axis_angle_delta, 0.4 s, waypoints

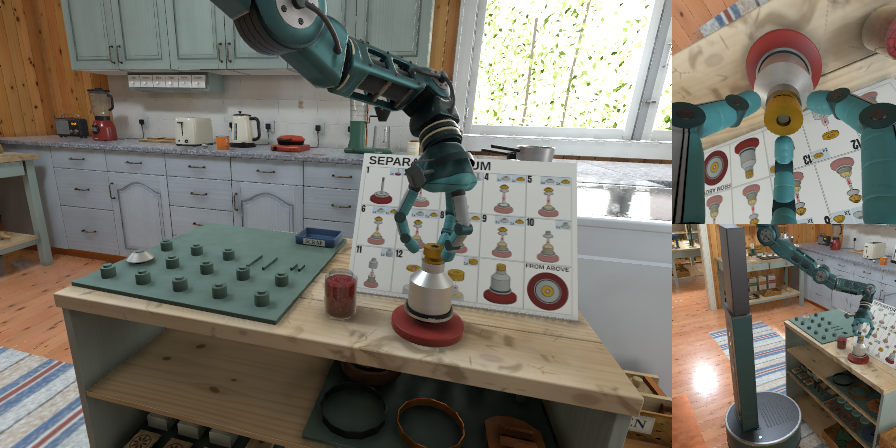R 474 -356 147, -1 0 -100, 72 69 0, 46, tips 0 -31 152, 27 16 152, -27 16 152. Base. Camera -102 -421 340, 89 37 -28, 39 -92 3

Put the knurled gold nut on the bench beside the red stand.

position: 0.0 0.0 0.0; rotation: 0.45 -0.08 0.89 0.1; gripper: 2.3; thumb: 0.0 1.5 -0.4; index: -1.6 -0.9 -0.6; middle: 1.6 -0.9 -0.6
